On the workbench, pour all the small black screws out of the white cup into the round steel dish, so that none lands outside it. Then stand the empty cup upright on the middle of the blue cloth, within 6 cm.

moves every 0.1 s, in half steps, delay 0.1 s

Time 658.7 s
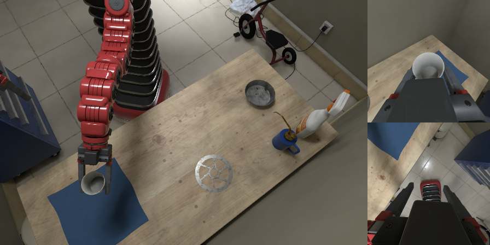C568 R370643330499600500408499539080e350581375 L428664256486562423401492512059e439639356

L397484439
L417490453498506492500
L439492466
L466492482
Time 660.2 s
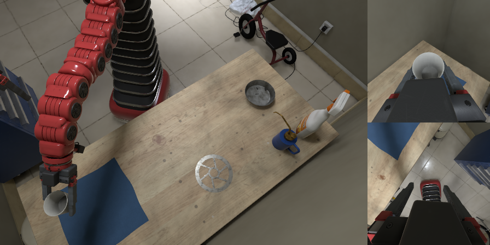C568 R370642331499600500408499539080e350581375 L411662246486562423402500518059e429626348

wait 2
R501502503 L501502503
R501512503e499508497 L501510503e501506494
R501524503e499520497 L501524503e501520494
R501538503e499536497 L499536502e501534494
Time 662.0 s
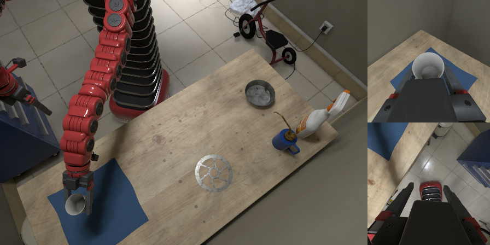C568 R370672331500600500408500539080e350609375 L411691245486562422402500518059e429654348

R499558502e500558496 L501556503e500552496
R499556502e500556496 L501554503e500552496
R499558502e499558497 L501556503e500554496
R501556503e499558497 L499556502e500554496
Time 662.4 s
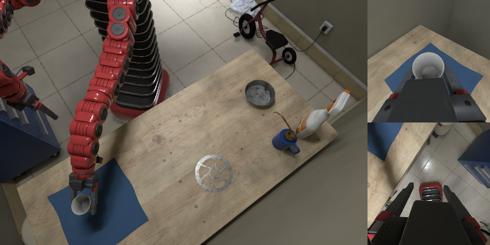C568 R370683331500600500408500539080e350621375 L411702246486562422402500518059e429666348

R501558503e500560496 L499556502e500554496
R501560503e500560496 L499558502e500554496
R501560503e499560497 L501558503e500554496
R501554503e499556497 L501554503e500552496
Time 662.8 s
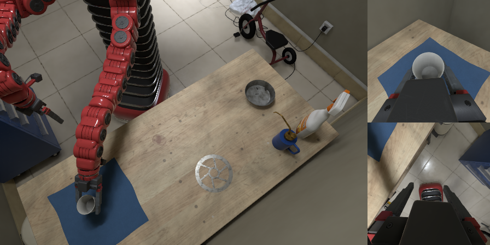C568 R370691331500600500408500539080e350629375 L411711246486562422402500518059e429674348

R499544502e500550496 L501544503e500546496
R499534502e500540496 L499532502e500536496
R499520502 L499518502e499520497
R501510503
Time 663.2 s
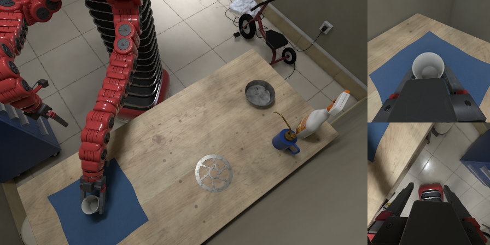C568 R370700331500600500408499539080e350637375 L411719246486562423402500518059e429683348

L499500502
hold
hold
L499506502
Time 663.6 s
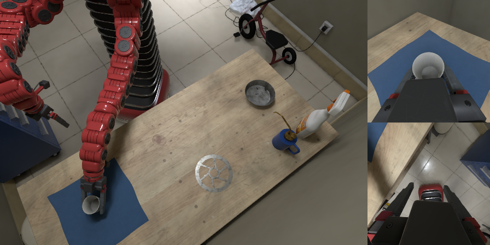C568 R370701331499600500408499539080e350639375 L411721246486562422402500518059e429684348

L501510503
L501516503
L501514503
L501512503
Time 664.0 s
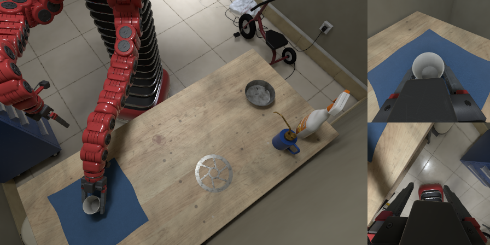C568 R370701331499600500408499539080e350639375 L411722246486562422402500518059e429685348

L499510502
hold
L499504502
hold
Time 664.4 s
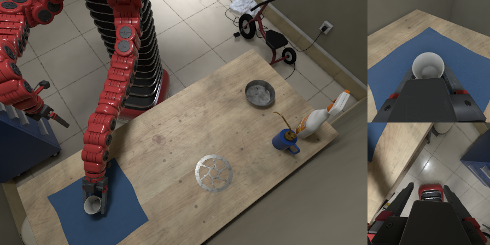C568 R370701331499600500408499539080e350639375 L411724245486562422402500518059e429686348

L501500503
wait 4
L502498501
hold
hold
L501498503500500500521
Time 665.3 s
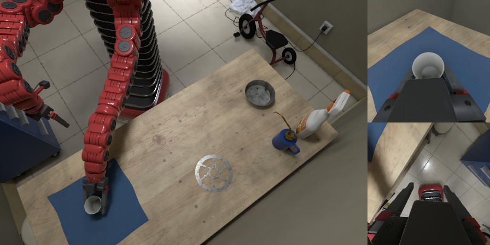C568 R370701331499600500408499539080e350639375 L411725245486562422402500518059e429686348

hold
hold
hold
hold
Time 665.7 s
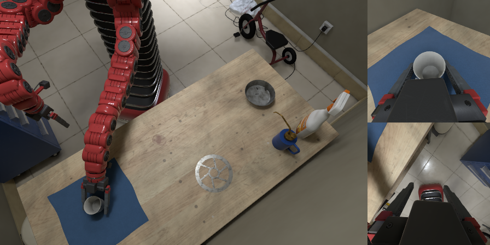C568 R370701331499600500408499539080e350639375 L411725246486562423402500518080e429686348

hold
L500490507
L502478515
L505458526
L506436536
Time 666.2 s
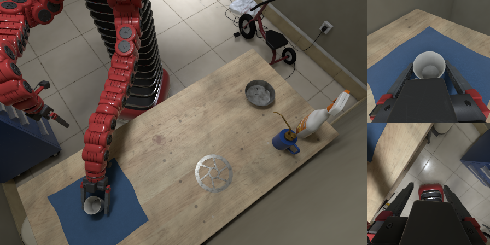C568 R370701331499600500408499539080e350639375 L411723247486562423402500518080e429688350

L507420546
L508404553
L508390553
L507388551
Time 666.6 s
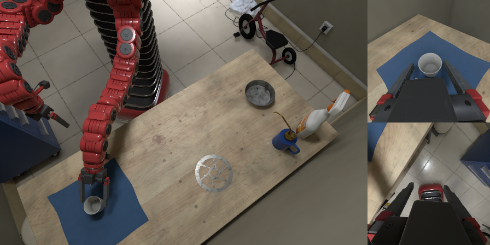C568 R370701331499600500408499539080e350639375 L413710254486561422402500518080e429687354

L506398541
L503418530
L502446520
L501468510
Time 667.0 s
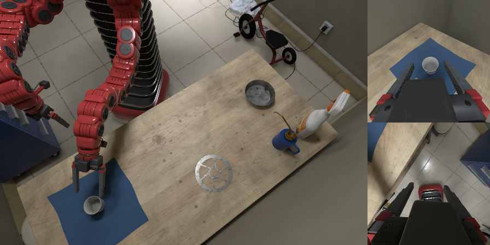C568 R370701331499600500408499539080e350639375 L414695261486561422402500518080e429681354

hold
hold
hold
hold
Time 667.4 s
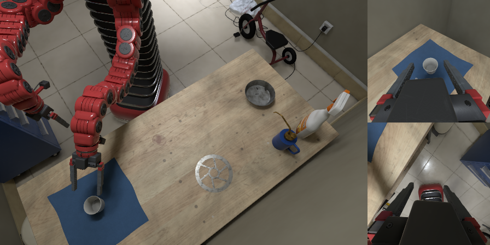C568 R370701331499600500408499539080e350639375 L414693261486562423402500518080e429680354

hold
L499496502
hold
hold
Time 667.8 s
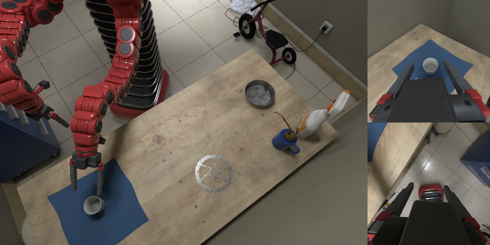C568 R370701331499600500408499539080e350639375 L414693261486562423402500518080e429680354

hold
hold
hold
hold
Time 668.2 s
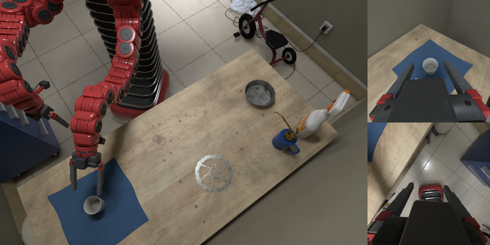C568 R370701331499600500408499539080e350639375 L414693261486562423402500518080e429680354

done
